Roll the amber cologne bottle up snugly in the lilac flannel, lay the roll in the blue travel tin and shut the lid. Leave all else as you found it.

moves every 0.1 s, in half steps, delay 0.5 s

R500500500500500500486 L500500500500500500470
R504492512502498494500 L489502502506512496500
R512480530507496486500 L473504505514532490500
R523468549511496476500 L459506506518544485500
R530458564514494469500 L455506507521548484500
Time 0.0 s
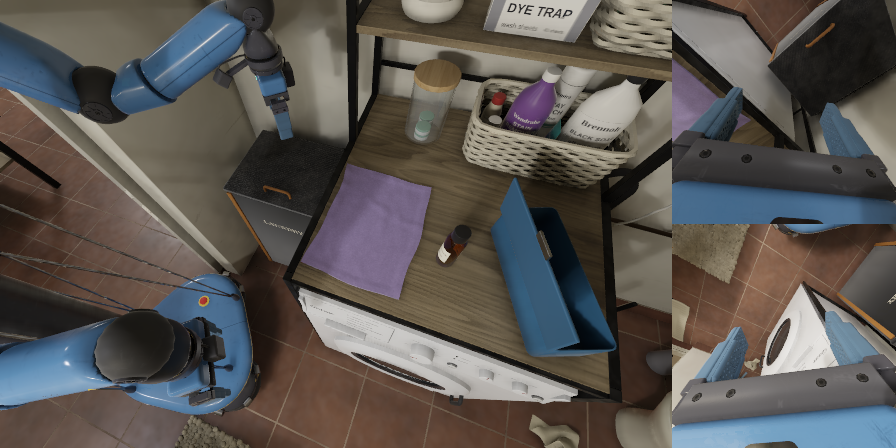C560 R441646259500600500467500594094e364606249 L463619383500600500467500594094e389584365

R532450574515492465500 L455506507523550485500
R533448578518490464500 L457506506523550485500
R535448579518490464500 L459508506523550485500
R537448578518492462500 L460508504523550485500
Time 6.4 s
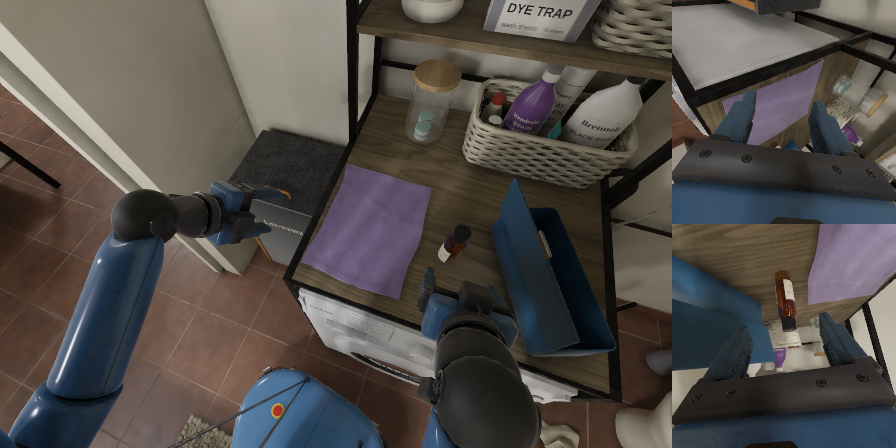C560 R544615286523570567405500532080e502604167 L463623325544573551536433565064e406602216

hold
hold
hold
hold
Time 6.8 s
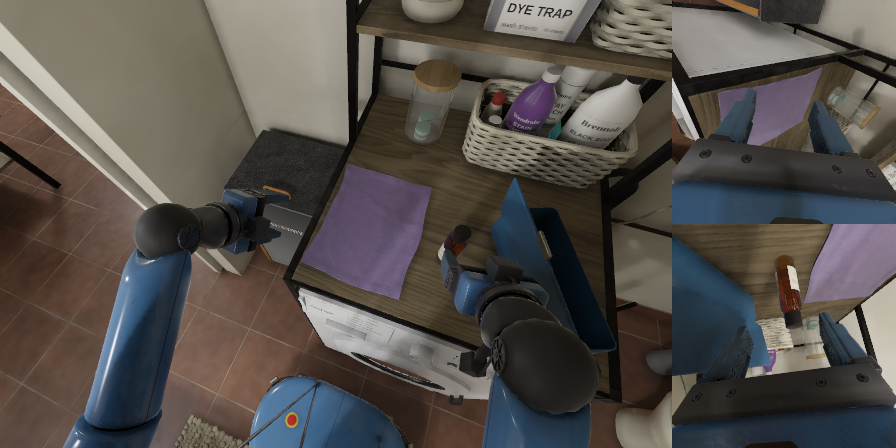C560 R552616295513571569402499520080e525604170 L467624324537574556528434569064e423602205

hold
hold
hold
hold
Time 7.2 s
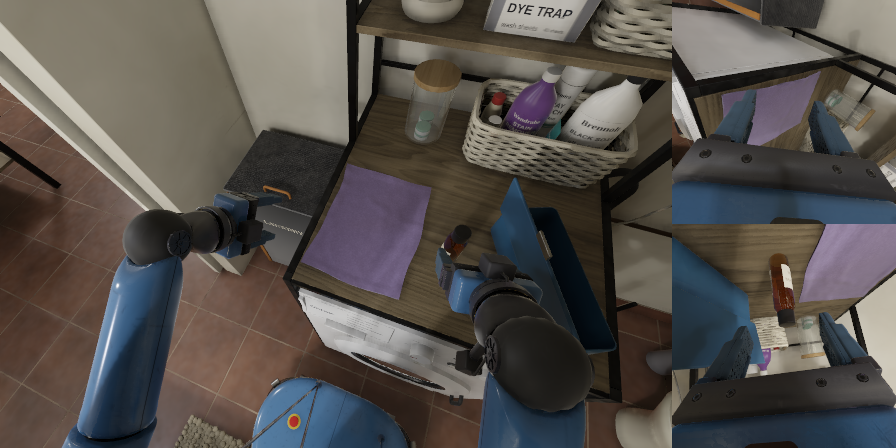C560 R550615295513571570402500519080e528604171 L464623323537573557526433569064e425602204

L493506494
hold
R502504499 L501498497
R502516506
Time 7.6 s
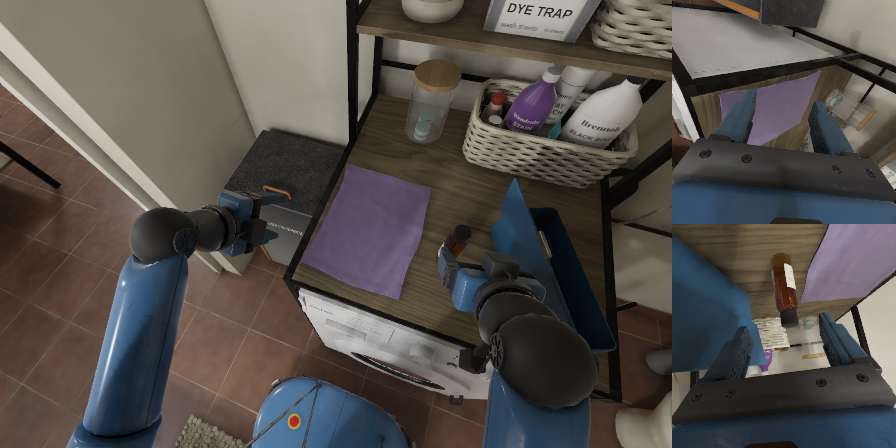C560 R551616296513571569402499519080e528604171 L466623323536574557527433569064e426602204

R498536511
R495550517
R495552517
R497546514
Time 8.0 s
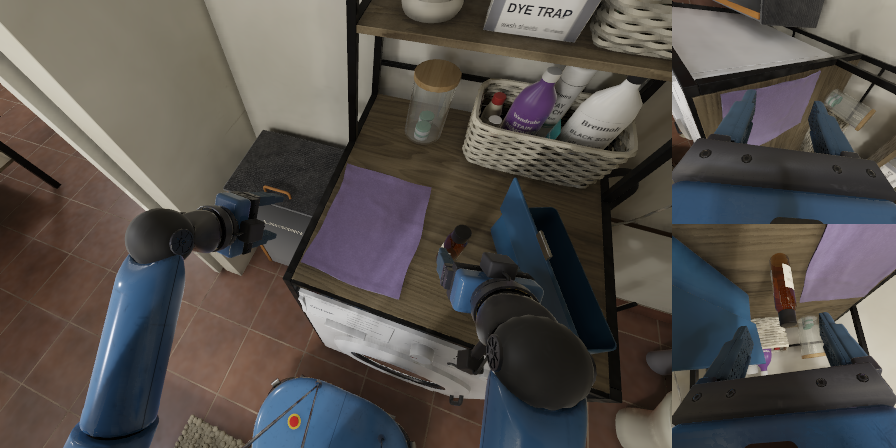C560 R550615295513571569402500519080e528604171 L465623323537574557526433569064e425602204

R496536508
R496520501
hold
R495506493
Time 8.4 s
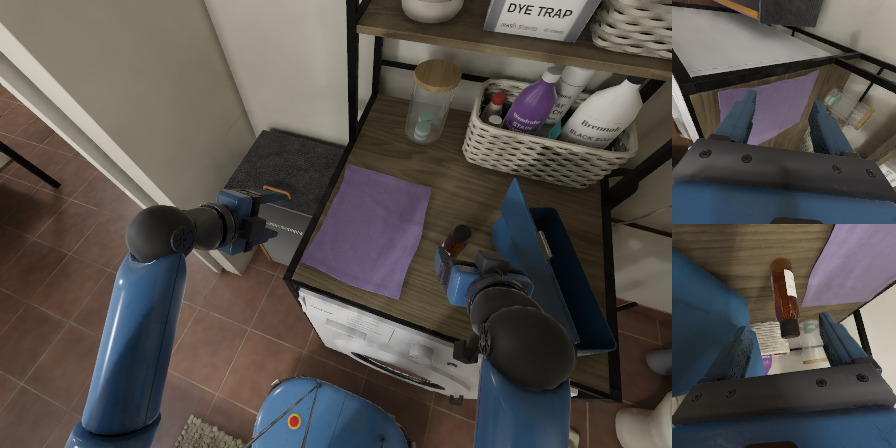C560 R551623299513571569402500519080e528604173 L466622323537574557526433569064e425602205

hold
hold
hold
R493508494
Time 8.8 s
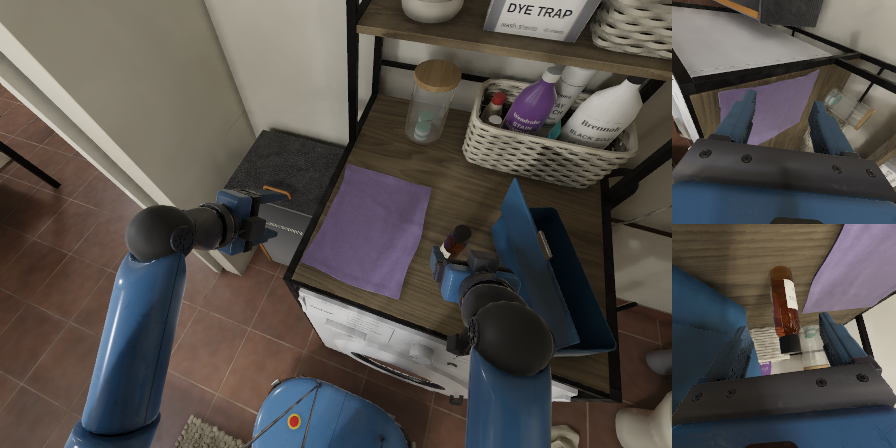C560 R551628302513571569402500519080e528604174 L466622323537574557526433569064e425602204

R493510492
R493510494
hold
hold
R499522509
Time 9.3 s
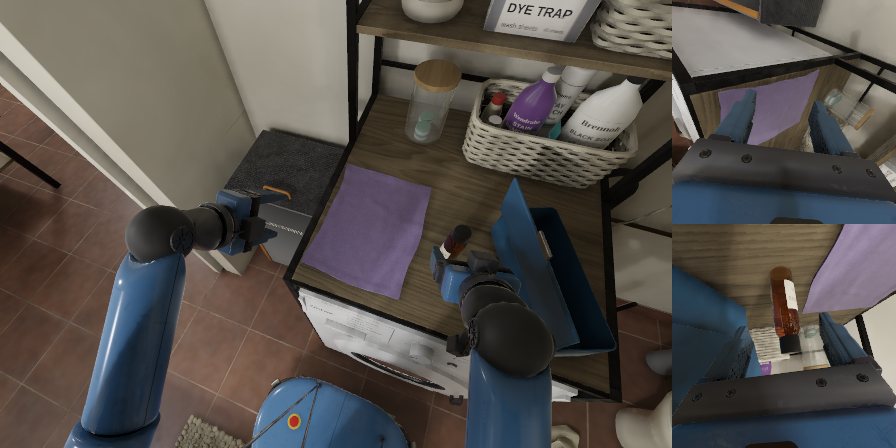C560 R551628302513571569402500519080e528604174 L466622323537574557526433569064e425602204

R503538525
R505548537
R504552541
R503548537
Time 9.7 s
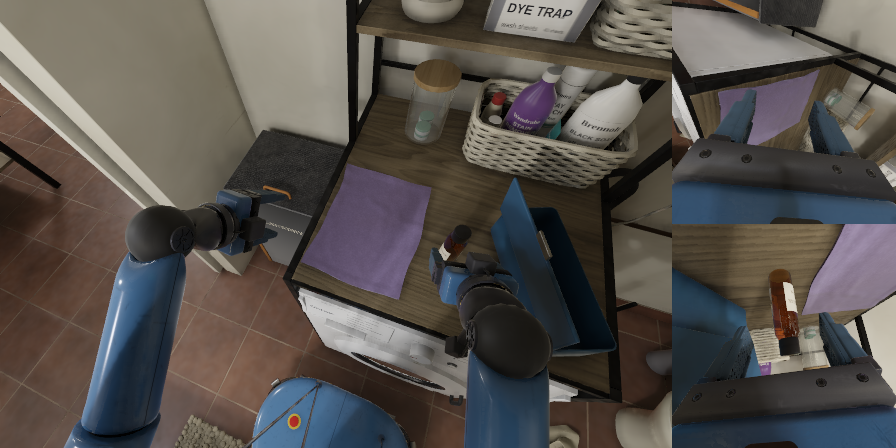C560 R551628301513571569402500519080e528604173 L466622323537574557526433569064e425602204

R502540529499500498500
R500524513
hold
hold
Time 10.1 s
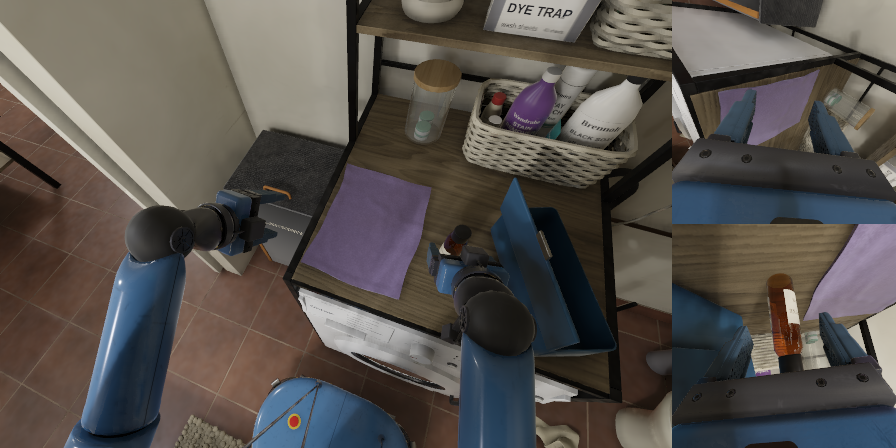C560 R552636308513571569402500519080e529605178 L466622323537574557526433569064e425602204

R496504495500500500460
R497506497500500500460
R497506497500500500460
R497506497500500500460
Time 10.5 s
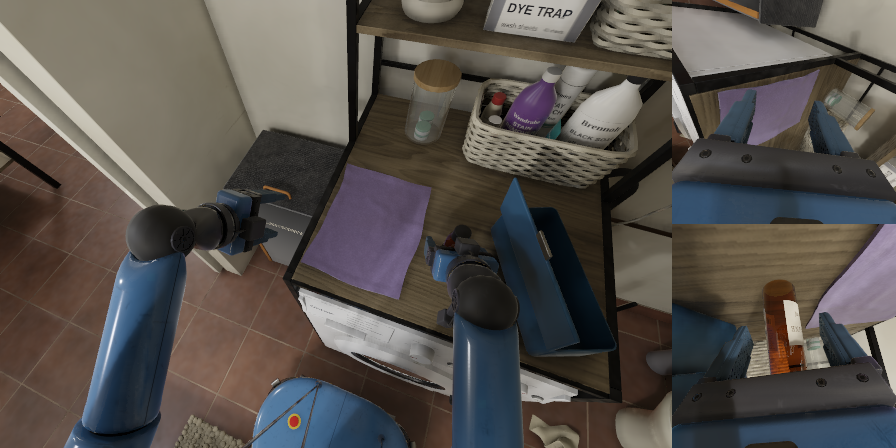C560 R553642314514571569402500519080e530606185 L466622323537574557526433569064e425602204

R496504495500500500465
hold
hold
hold
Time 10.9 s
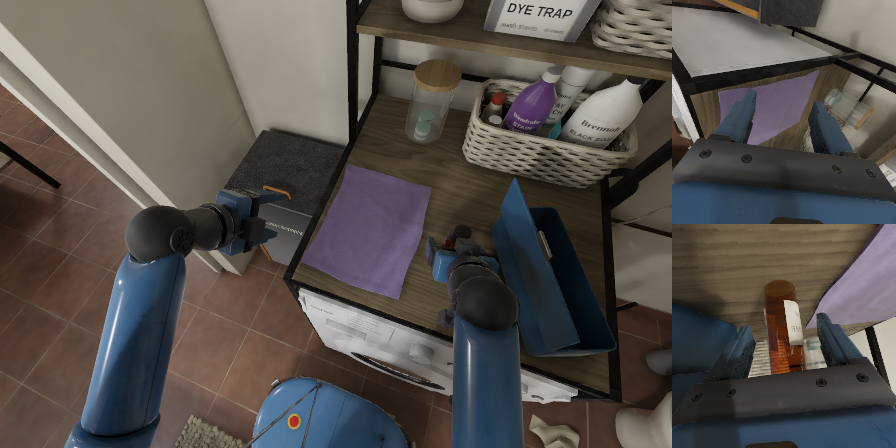C560 R553642314513571569402500519067e530606185 L466622323537574557526433569064e425602204

hold
hold
hold
hold
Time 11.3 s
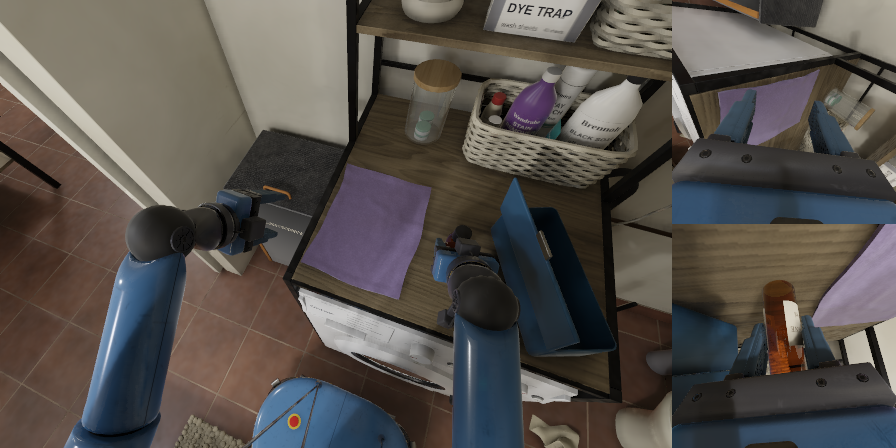C560 R553642314513571569402500519041e530606185 L466622323537574557526433569064e425602204

R497502497
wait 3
R486482497494512513500
R474462499486524526500
R464464501481532535500
R454478502479538542500
R448490502479540546500
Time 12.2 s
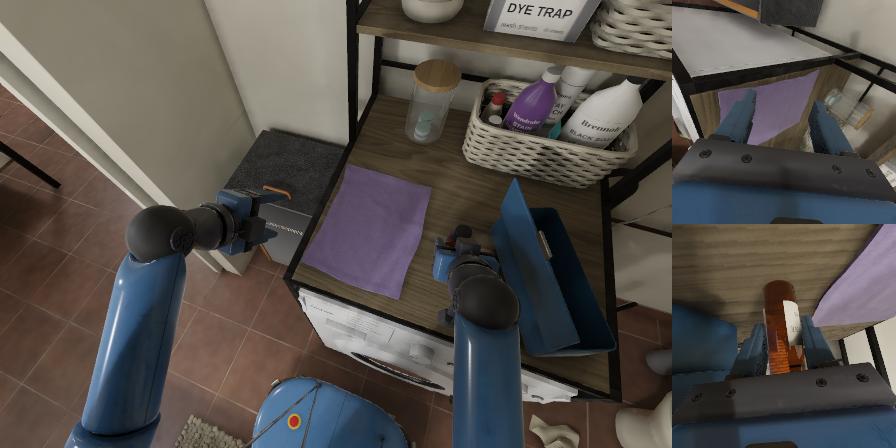C560 R553642314513571569402500519041e530606185 L466622323537574557526433569064e425602204

R446498503479540548500
R444502504479540548500
R444500504479540546500
R444496506481538546500
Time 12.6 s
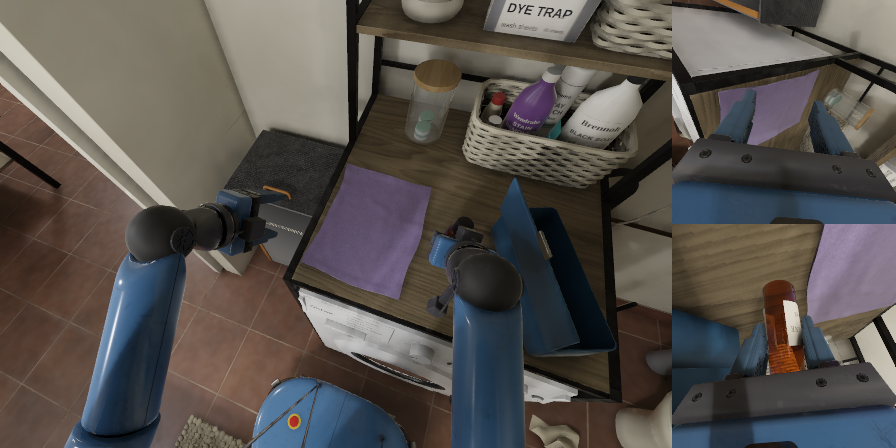C560 R549637314511579560407486535041e531606191 L466622323537574557526433569064e425602204

R443494508483538547500
R444490510483540547500
R445488512485540546500
R445486514485538546500
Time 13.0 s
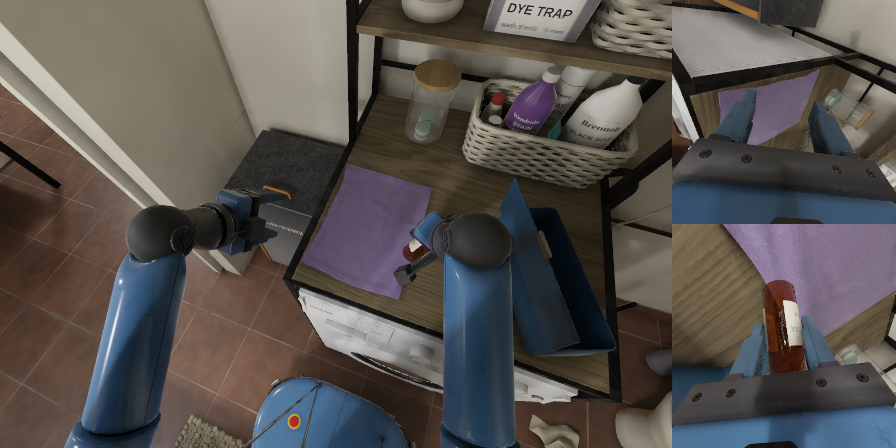C560 R538638315496590542432466565041e532605203 L466622323537574557526433569064e425602204

R446482516485540546500
R446478516487540545500
R447478518489538545500
R451482518491536544500
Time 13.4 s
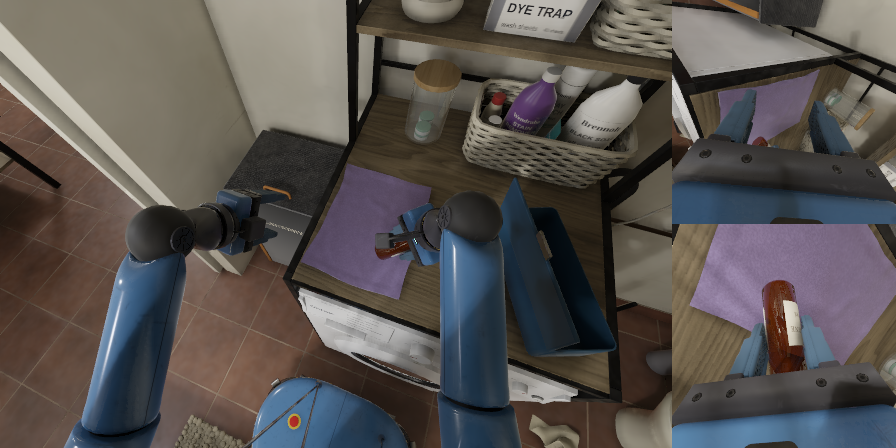C560 R526641315474592528470464588041e532603211 L466622323537574557526433569064e425602204

R458484520493532539500
R475492518500522523500
R489496517507510508515
R495486515
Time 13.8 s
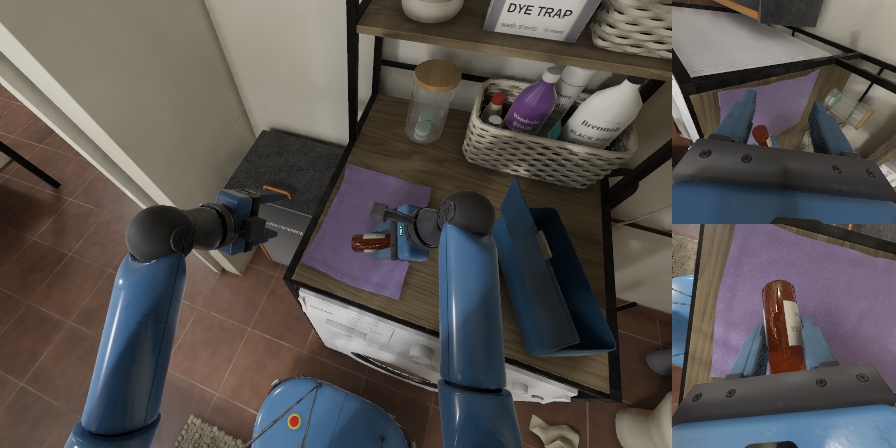C560 R514644316451584523510479597041e533603214 L466622323537574557526433569064e425602204

hold
hold
hold
R500464517
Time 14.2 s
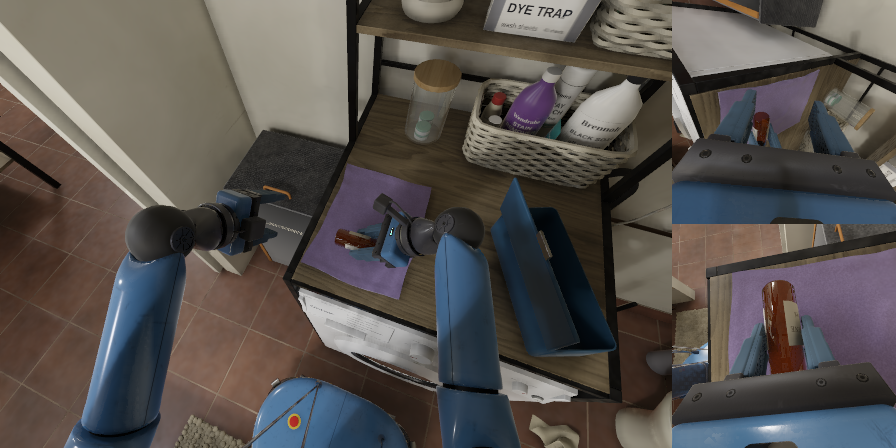C560 R506647318435572525534498594041e533603213 L466622323537574557526433569064e425602204

hold
hold
R501440515510500492500
R502420510510500486490
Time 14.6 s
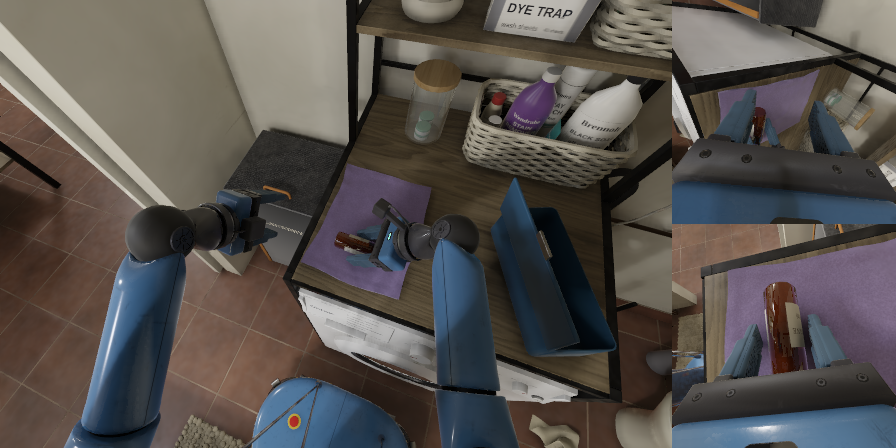C560 R505651318434571526537500593056e533603213 L466622323537574557526433569064e425602204

R495416504507500478478
R489426493504502471500
R485448482503502467500
R479476472500502466500
R471498462498502467500
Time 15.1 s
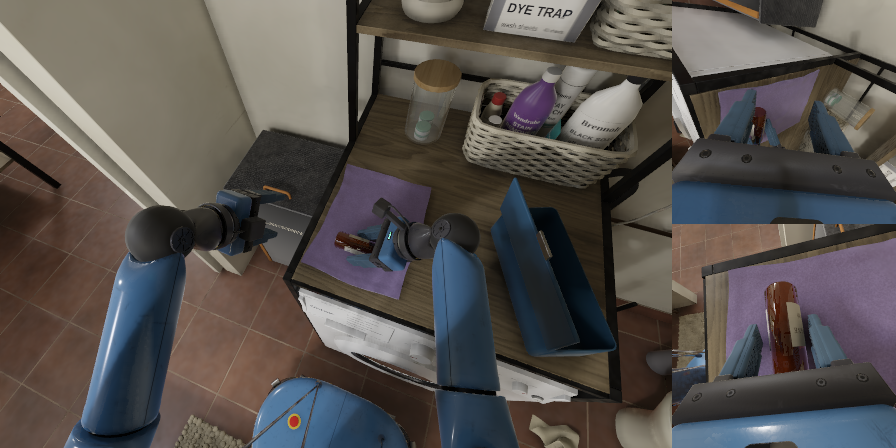C560 R505649317436572525537501593056e533603213 L466622323537574557526433569064e425602204

R466516453498500471500
R464530454498500482500
R467534463
R479524478
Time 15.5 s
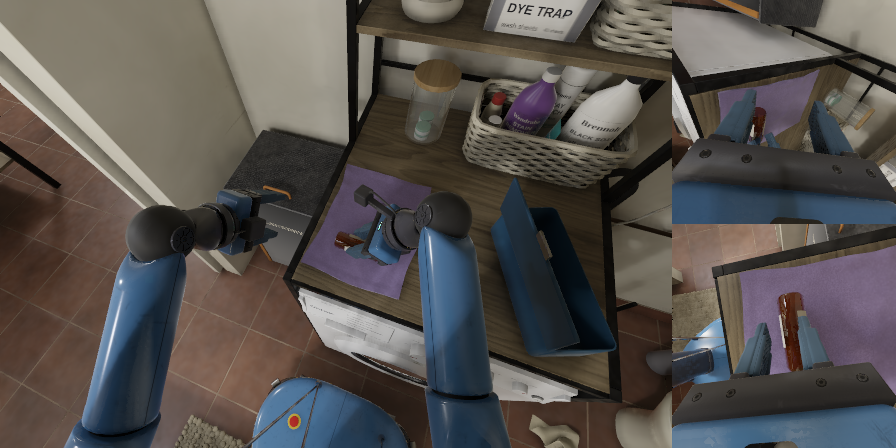C560 R504640315449583524537497593034e530603212 L466622323537574557527433569064e425602204

hold
hold
hold
hold
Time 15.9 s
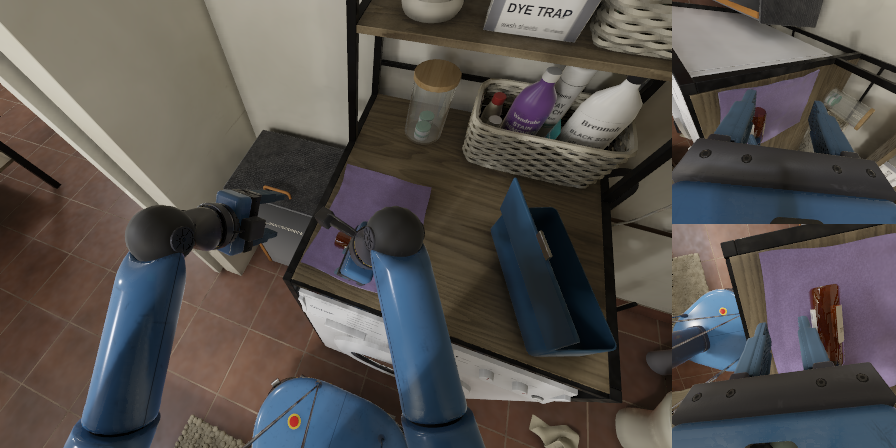C560 R499643305470593520537492593034e527604206 L466622323537574557526433569064e425602204

hold
R497500497
R497500499
hold
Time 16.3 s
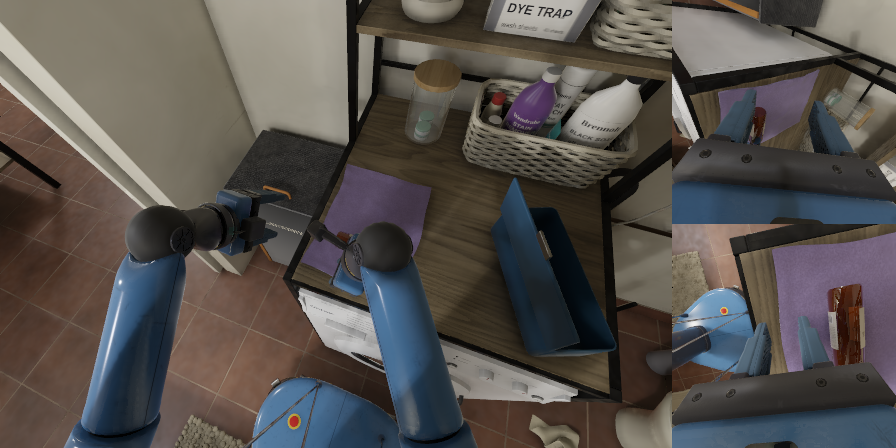C560 R496647302471594520537492593034e527605203 L466622323537574557527433569064e425602204

hold
hold
R492514496
R492526496
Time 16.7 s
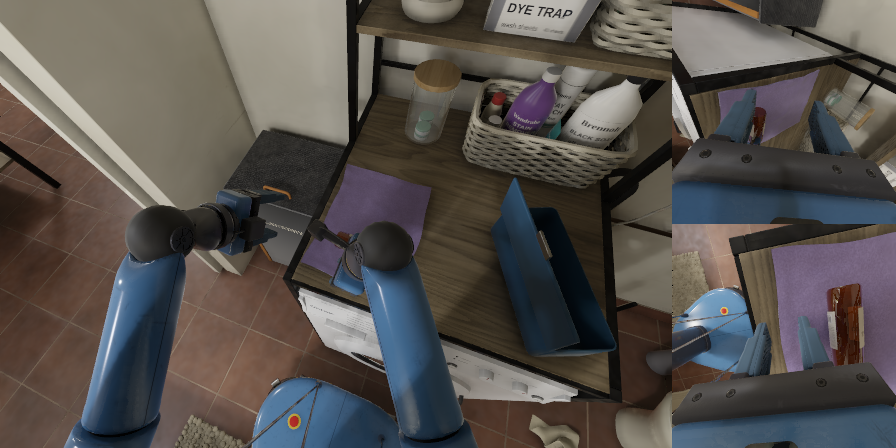C560 R496647302471594520537492593034e528605203 L466622323537574557526433569064e425602204

R494530496
R494530496
R494520496502500499500
R494510496
R494510496501500497466
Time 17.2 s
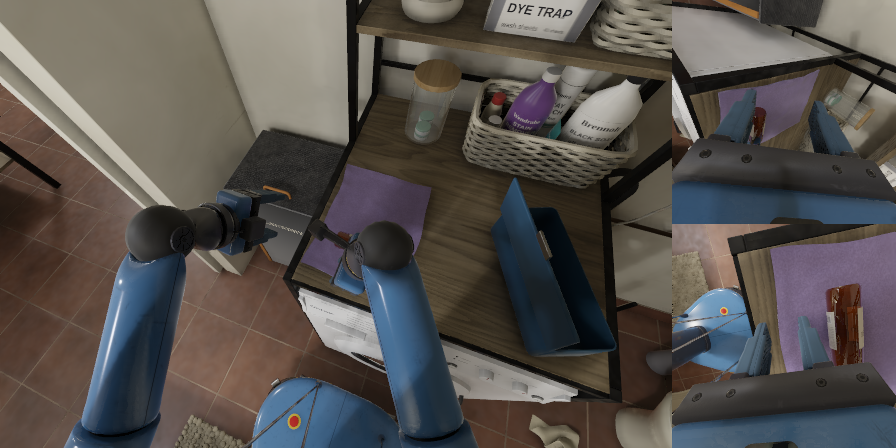C560 R496648302471594520537492593034e528605204 L466622323537574557526433569064e425602204

hold
hold
hold
hold
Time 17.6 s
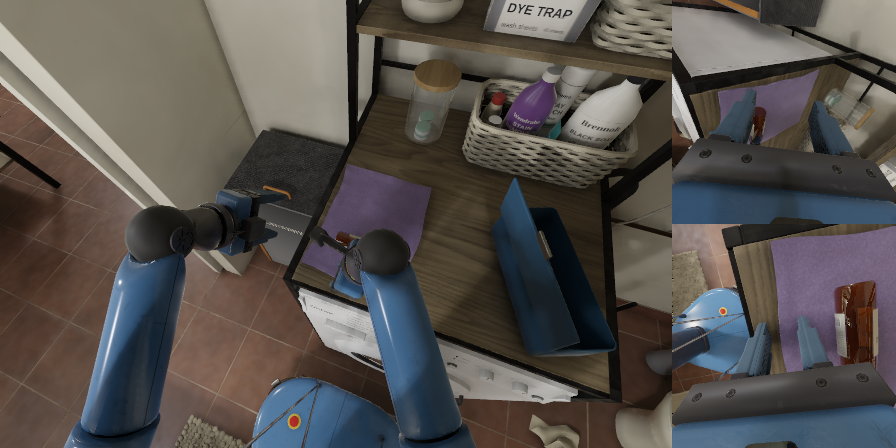C560 R496652302471594520537492593034e528605203 L466622323537573557526433569064e425602204

hold
hold
hold
hold
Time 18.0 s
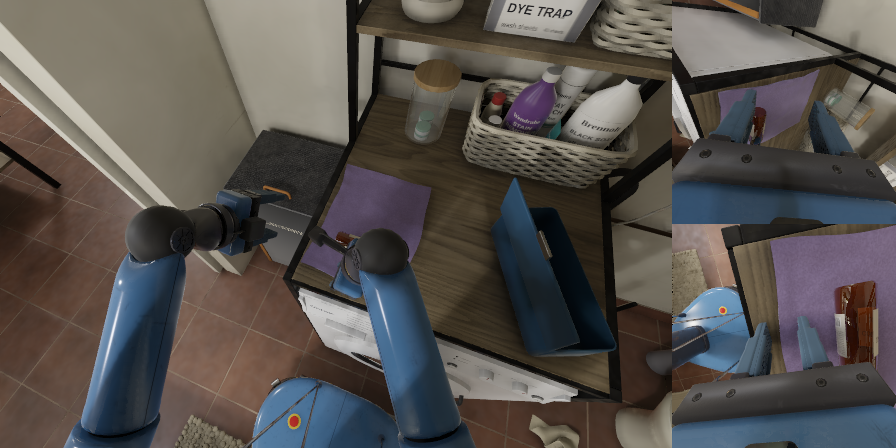C560 R496652302472594519537492593032e528605203 L466622323537574557526433569064e425602204

hold
R498482507
R500456513
R502432527504500500500
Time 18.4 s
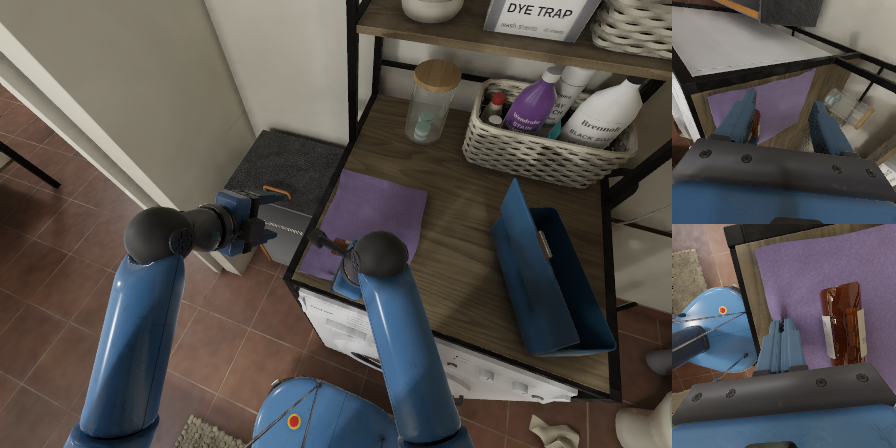C560 R496652301472594520537492593004e528605203 L466622323537573557526433569064e425602204

R506428534504500500500
R512436549
R518450560504500500500
R520468565507500502500
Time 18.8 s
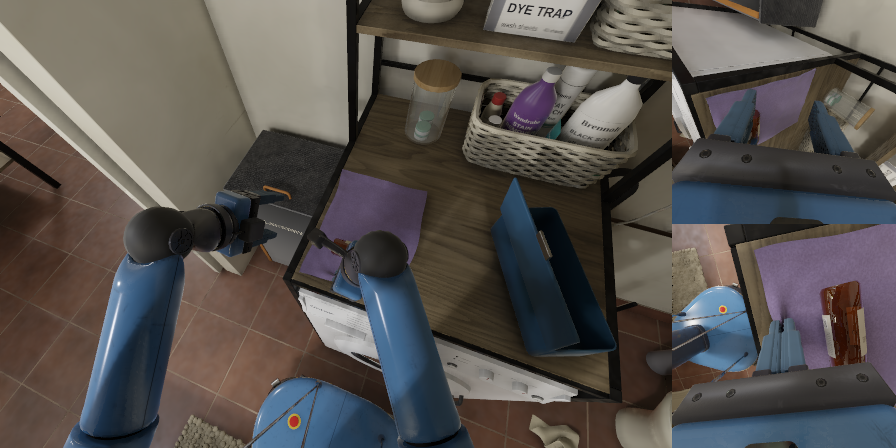C560 R496651301472594519537492593004e528605203 L465622323537573557526433569064e425603204

R520484567509500501500
R518494561511500500500
R513498553
R506500540513500500500
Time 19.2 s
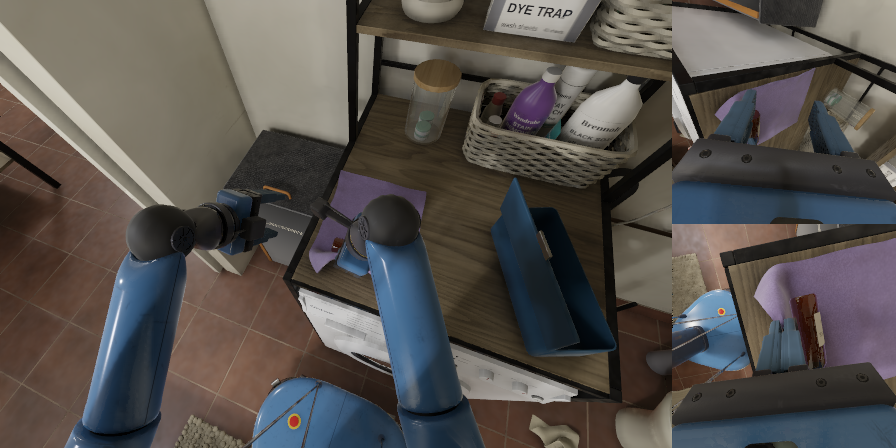C560 R499638309472594520537491592004e526603212 L466622323537574557526433569064e425603205

R502496533515500501514
R498484524
hold
hold
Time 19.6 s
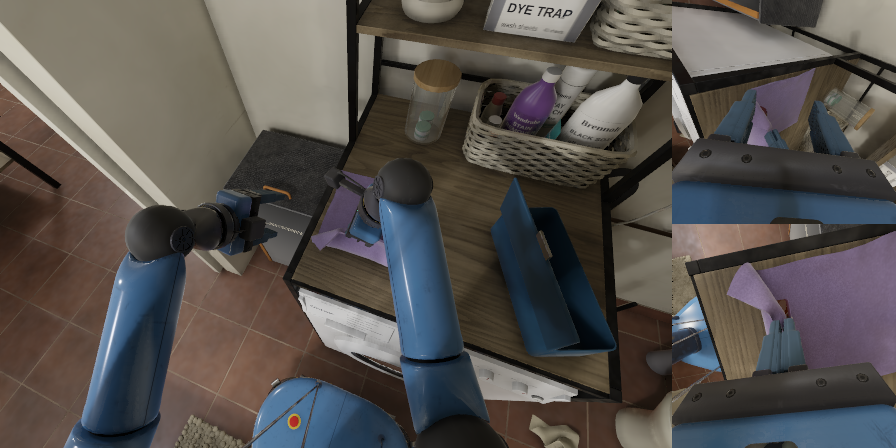C560 R503638321471594520537491593004e527600223 L466622323537574557526433569064e425602204

hold
hold
hold
hold
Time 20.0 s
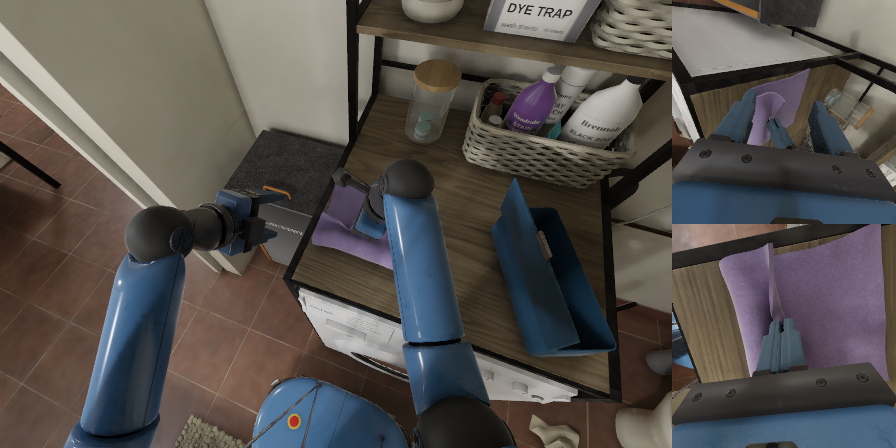C560 R506645326471594520537491593004e527598226 L466622323537573557526433569064e425602204

hold
hold
R499434526 L516510498512496498500
R508412533515500501540 L537514503524492495500
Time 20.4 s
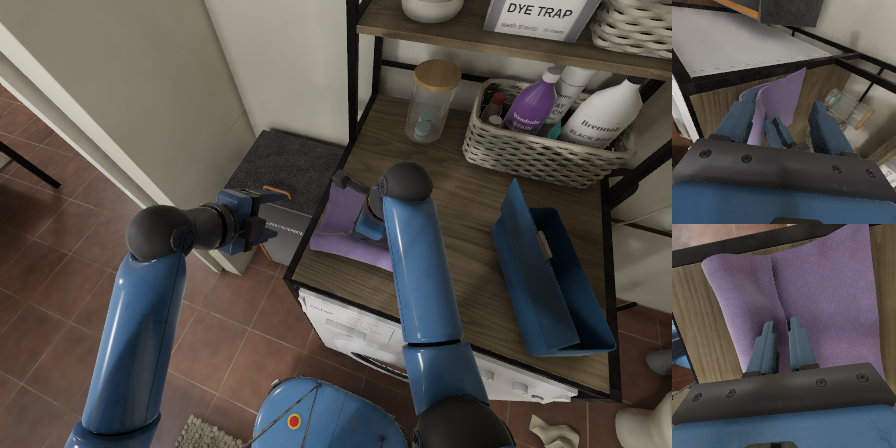C560 R506646327471594520537491593017e527598225 L466622323537574557526433569064e425602204

R534406545517500500540 L556518503531492493500
R559412555521500499540 L569518502539490490500
R571422559523500498540 L570516500539490490500
R572428561525500497540 L569516496535490491500
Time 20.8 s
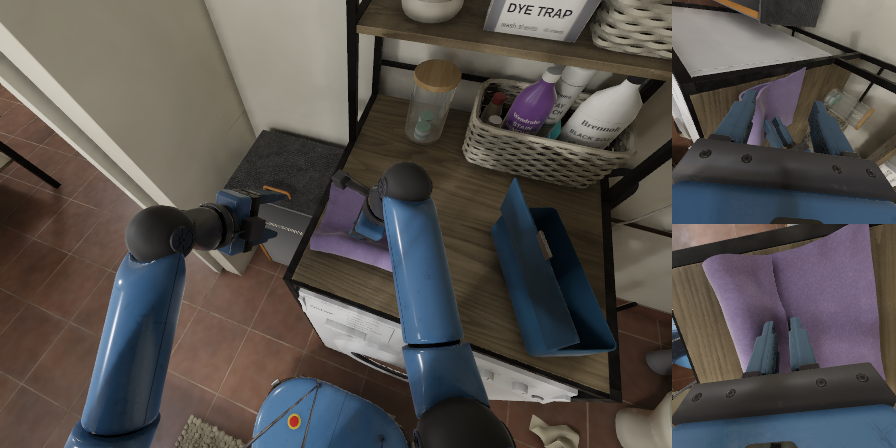C560 R506646326471594520537491593018e527598225 L466622323537574557526433569064e425602204

R561430556524500495528 L566518495533492492500
R545428547524500495500 L559516493532492495500
R537426542525500497500 L551514494528492494500
R525424540525500497500 L550510496528492494500
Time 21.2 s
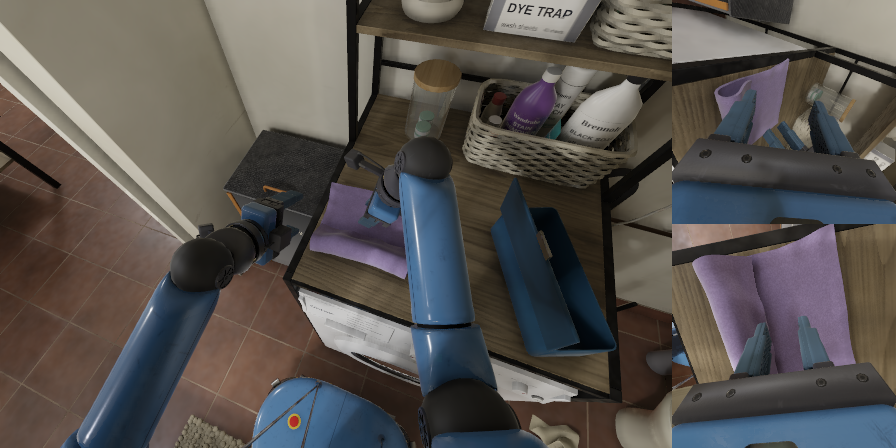C560 R511638331472593521537490592034e529596231 L475624325535560572520420557064e416600201

R512426532 L548508497528492494500
L537508495519494495500
L517508494508498499500
L504506492
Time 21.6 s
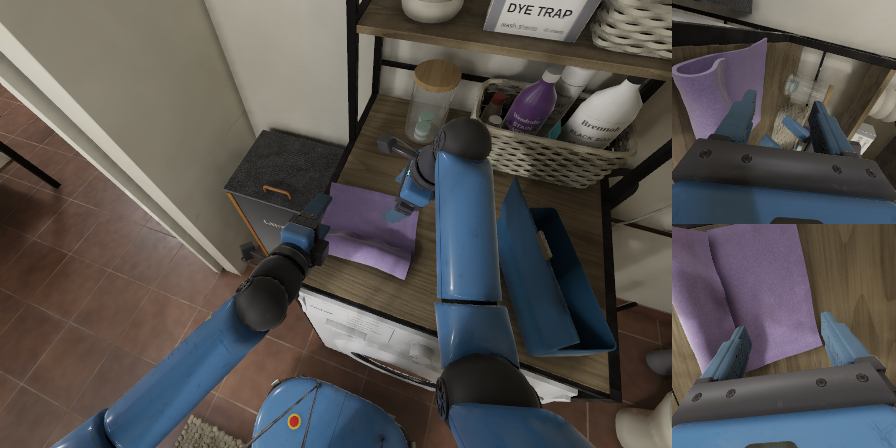C560 R527635339473593524537487592084e534593236 L491626327532534588511406532064e410602209

hold
L501506491500500500500
hold
hold
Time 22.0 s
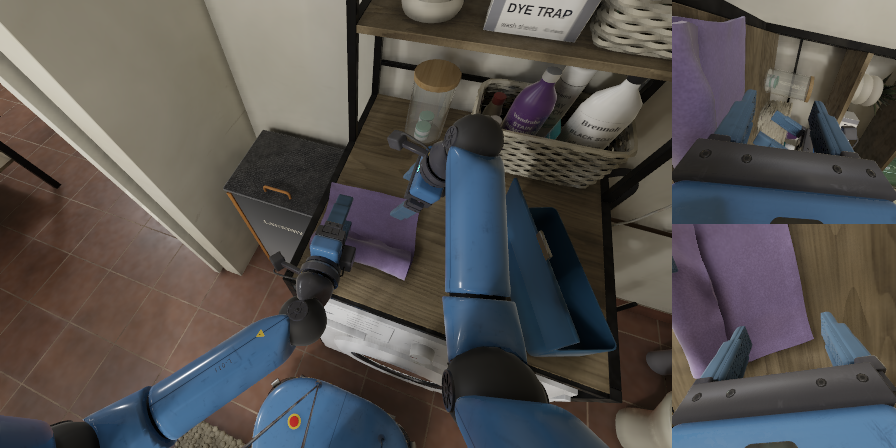C560 R531635340473593524537487592084e535592237 L500627328528515595505401514064e415604218

L492518473500496500500
L483528453500490500500
L485536452500490500500
L492536467500492500500
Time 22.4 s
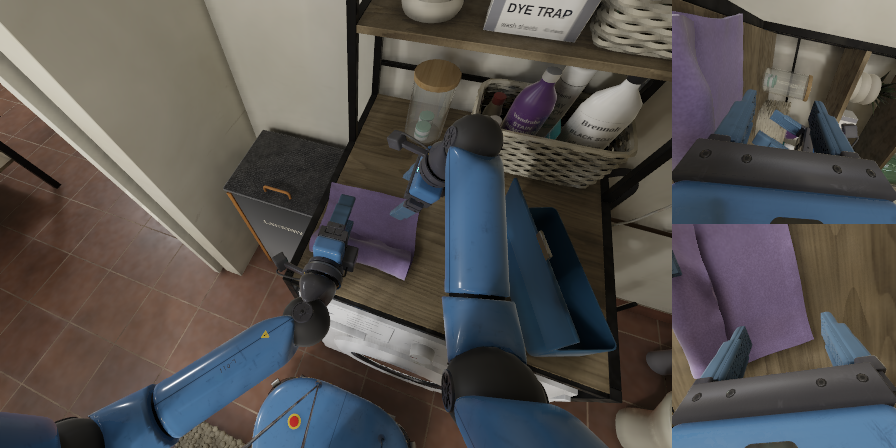C560 R530635340473593524537486592084e535592237 L501627328528514595505401513064e415604218

L502522499
L514510531
L521508558
L523508575
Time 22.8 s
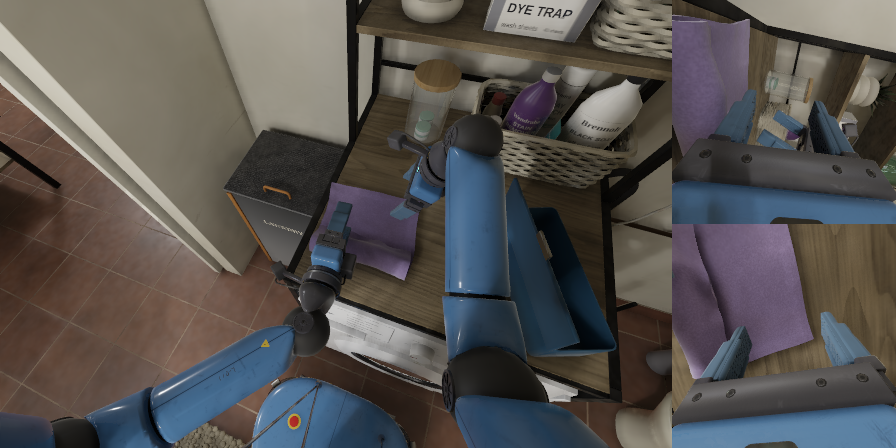C560 R531635341473593524537487592084e535592237 L499629324525514596504401513064e413604218

L523510581
L522512583
L522514582
L523506585502500499500
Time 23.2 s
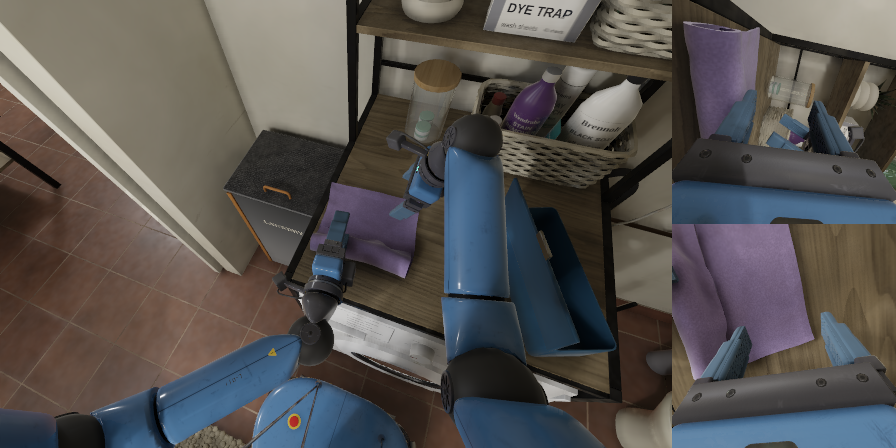C560 R530635340473593525537486592084e535592237 L498633323522513597503401513063e415604220

L524492587506500498500
L521476586507500495500
L517466575509500495500
L511454558514500493500
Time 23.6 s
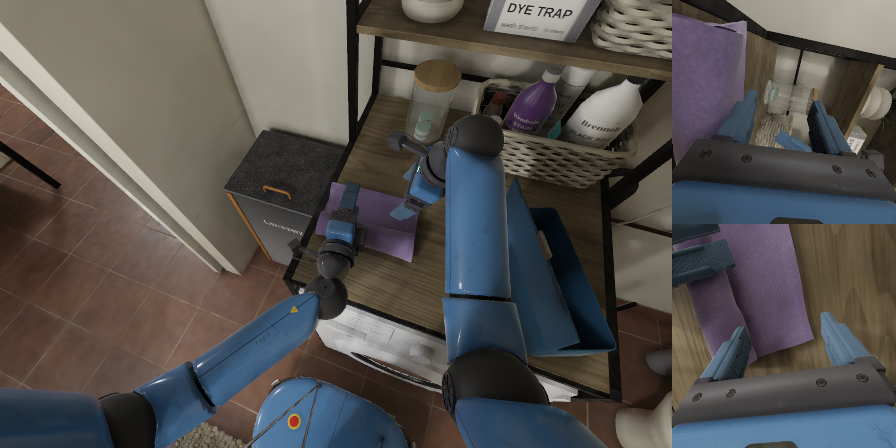C560 R530635340473593525537486592084e535592237 L504633343522513597504401513061e428606227

R500428534 L500440528
L490430497512498498500
L484434461510498498500
L483444430512500498500
